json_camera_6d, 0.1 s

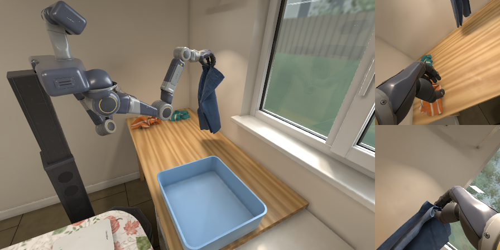R 132 -362 1043, 52 44 73, 55 -83 11, 0, tips 14 37 124, 22 51 126, 5 51 126, -13 47 122, -28 49 109. L -403 -114 1300, 8 87 49, -89 29 -36, 26, tips 15 -27 125, 21 -67 125, 4 -67 125, -13 -67 122, -28 -70 109. Base. Camera 1542, 0 -89 -46
{"right": {"position": [0.132, -0.362, 1.043], "rotation": [-0.655, -0.346, 0.672, 0.552, -0.826, 0.113], "gripper": 0.000, "thumb": [0.014, 0.037, 0.124], "index": [0.022, 0.051, 0.126], "middle": [0.005, 0.051, 0.126], "ring": [-0.013, 0.047, 0.122], "little": [-0.028, 0.049, 0.109]}, "left": {"position": [-0.403, -0.114, 1.300], "rotation": [0.453, 0.410, -0.792, -0.888, 0.286, -0.360], "gripper": 0.026, "thumb": [0.015, -0.027, 0.125], "index": [0.021, -0.067, 0.125], "middle": [0.004, -0.067, 0.125], "ring": [-0.013, -0.067, 0.122], "little": [-0.028, -0.070, 0.109]}, "base": [0.000, 0.000, 0.000]}

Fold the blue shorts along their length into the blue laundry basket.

{"right": {"position": [0.144, -0.355, 1.063], "rotation": [-0.593, -0.370, 0.715, 0.583, -0.810, 0.065], "gripper": 0.000, "thumb": [0.019, 0.068, 0.110], "index": [0.019, 0.032, 0.117], "middle": [0.005, 0.042, 0.121], "ring": [-0.013, 0.047, 0.122], "little": [-0.028, 0.049, 0.109]}, "left": {"position": [-0.403, -0.114, 1.300], "rotation": [0.453, 0.410, -0.792, -0.888, 0.286, -0.360], "gripper": 0.025, "thumb": [0.015, -0.027, 0.125], "index": [0.021, -0.066, 0.125], "middle": [0.004, -0.067, 0.125], "ring": [-0.013, -0.067, 0.122], "little": [-0.028, -0.070, 0.109]}, "base": [0.000, 0.000, 0.000]}
